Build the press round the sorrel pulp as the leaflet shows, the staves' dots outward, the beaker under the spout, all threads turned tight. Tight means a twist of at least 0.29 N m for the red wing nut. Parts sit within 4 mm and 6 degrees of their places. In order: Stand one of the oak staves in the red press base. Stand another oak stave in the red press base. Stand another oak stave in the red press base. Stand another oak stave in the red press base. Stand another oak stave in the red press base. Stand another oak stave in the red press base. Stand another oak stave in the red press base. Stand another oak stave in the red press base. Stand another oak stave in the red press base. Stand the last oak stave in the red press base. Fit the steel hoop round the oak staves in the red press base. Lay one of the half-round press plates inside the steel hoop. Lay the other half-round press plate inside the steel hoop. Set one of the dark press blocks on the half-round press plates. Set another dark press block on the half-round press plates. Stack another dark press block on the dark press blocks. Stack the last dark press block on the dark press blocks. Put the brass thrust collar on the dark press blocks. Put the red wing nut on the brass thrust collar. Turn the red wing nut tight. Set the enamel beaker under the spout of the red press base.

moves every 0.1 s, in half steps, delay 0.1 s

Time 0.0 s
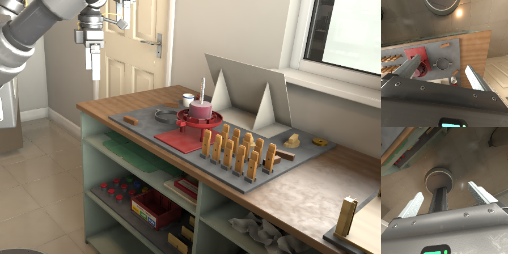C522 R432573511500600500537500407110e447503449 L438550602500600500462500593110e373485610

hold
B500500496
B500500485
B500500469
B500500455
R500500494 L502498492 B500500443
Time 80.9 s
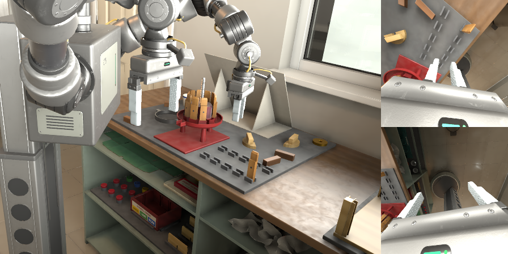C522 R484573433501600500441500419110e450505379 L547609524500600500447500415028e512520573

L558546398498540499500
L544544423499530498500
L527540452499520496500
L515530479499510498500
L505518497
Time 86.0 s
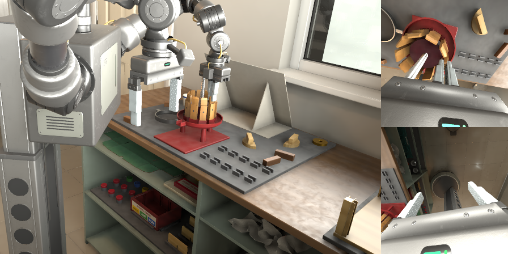C522 R484573433501600500441500419110e450505379 L525608578501600500569499428005e496521629

L498508499
hold
L500506500
hold
hold
L500500500500500500500
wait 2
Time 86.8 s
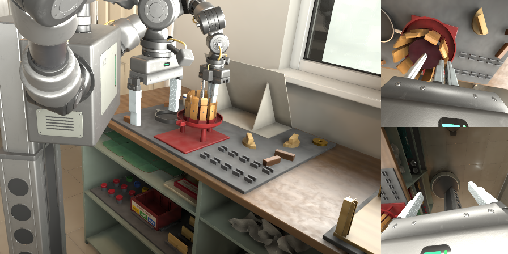C522 R484573433501600500441500419110e450506379 L525609578501600500569499428005e497521629

hold
L500500500500500500510
hold
hold
hold
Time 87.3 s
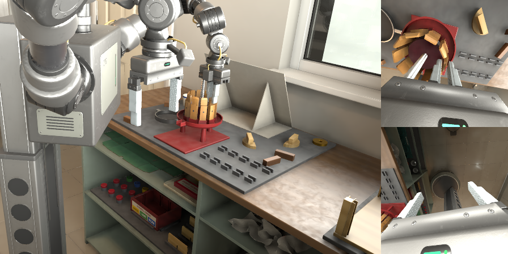C522 R484573433501600500441500419110e450505379 L525609578501600500569499428015e497522629

L500492500500504500500
L500468500500514500500
L498446499500530500500
L498438499500554500500e467446492
L498442499500576500520e464442487
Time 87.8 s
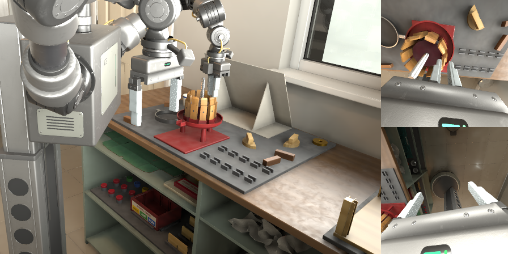C522 R484573433500600500441500419110e450505379 L525601578501600500556499417015e495518629

L500444500500586500500e470454489
L500448500500586500500e475468493
L499450502500588500500e476470491
L499450502500588500500e476468489
L500450500500586500500
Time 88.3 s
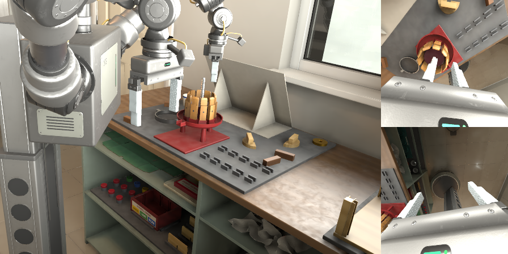C522 R484573433500600500441500419110e450505379 L525586578500600499473499404035e485505626

L501452498500582500500
L500462500502566501500
L500474500502548501500
L500486500500524500500
hold
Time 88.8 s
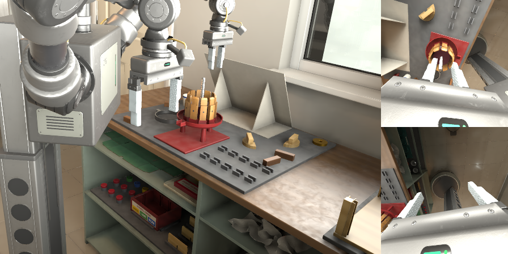C522 R484573433501600500441500419110e450505379 L525577577500600500428500430035e482500623

L499500502500500500500
hold
B499500502
B494500513
B486500531
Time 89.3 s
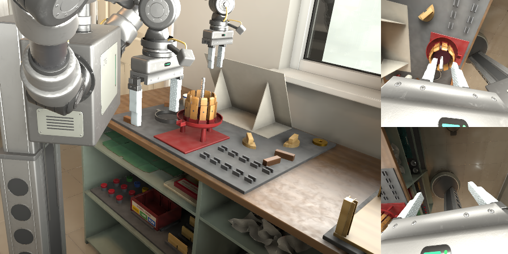C522 R485573434500600500442500418110e451505380 L524577579500600500429500430035e479499624

R497498503 B478499547
R494496507500498500500 L491498508 B474499556
B473499557
B475499553
B481499542
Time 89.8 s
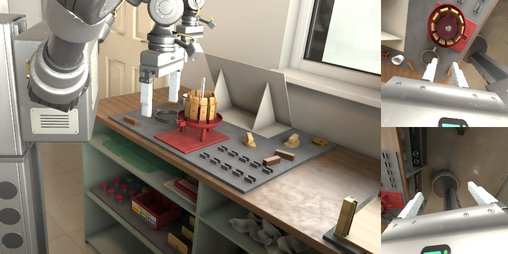C522 R486572449500600500459500409110e462505388 L497577599500600499443500418035e450500634

B489500525
L505500497
R503502497 L507502498
hold
L501500498
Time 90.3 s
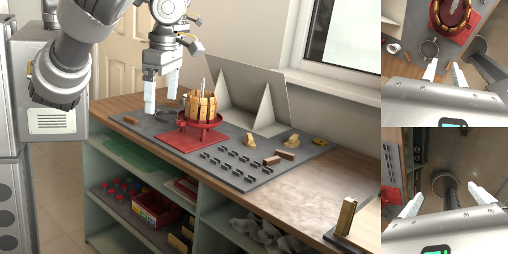C522 R486573453500600500464500407110e467506392 L489577603500600499448500415035e435500636

R498498501
hold
hold
hold
hold
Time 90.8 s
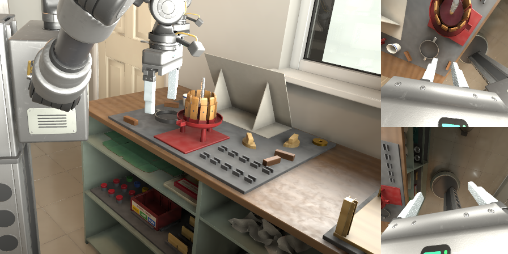C522 R486573453500600500464500407110e467506392 L489577603500600500448500415035e435500636

hold
L493516515500504500500
L489536530500506500500
L481564549500510500500
L477588562500514500500
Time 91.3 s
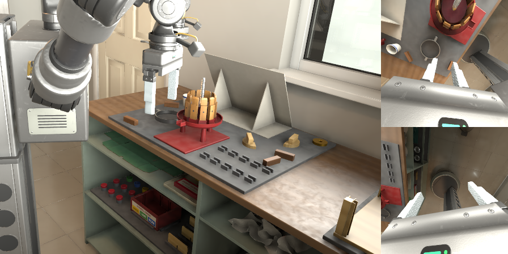C522 R486573453500600500464500407110e467506392 L487584609500600500444500417035e434504642

L474600567500516500500
L474602567500516500500e485560556
L474602567500514500500e482562553
L474602567501514498500e481578557
L473602569501516498500e479588556
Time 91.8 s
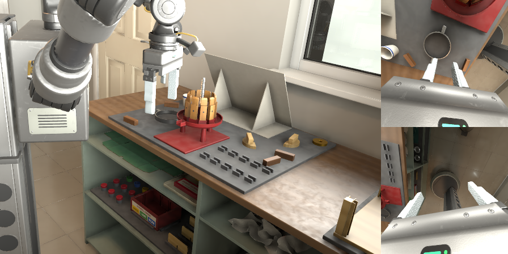C522 R486573453500600501464500407110e467506392 L479612627500600499433499426035e430523658

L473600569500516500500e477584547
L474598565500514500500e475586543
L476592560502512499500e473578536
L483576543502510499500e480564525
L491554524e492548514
